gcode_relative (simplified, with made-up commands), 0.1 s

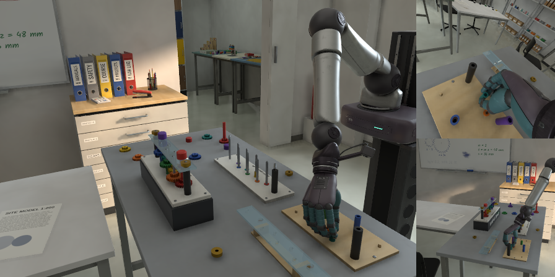R 557 305 38, -13 23 -97, 88 48 0, 13, tips 15 33 124, 21 61 125, 4 60 125, -13 59 122, -28 61 109. Base. Camera 1109 800 532, -39 -86 -34, -90 42 -4

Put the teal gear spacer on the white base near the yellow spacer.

G91 G1 X0.0 Y0.0 Z0.0 A0.0 B0.0 C0.0 S7.2
